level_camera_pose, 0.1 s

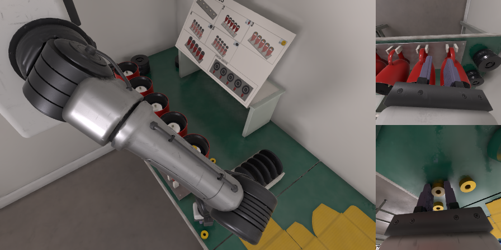R 71 915 283, 0 100 0, 100 0 9, 26. L -409 691 814, 0 100 0, -39 0 92, 28. Base. Camera 1691, 0 78 63, 100 0 0
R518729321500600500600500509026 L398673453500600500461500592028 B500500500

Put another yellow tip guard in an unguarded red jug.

R518728321500600500600500509000
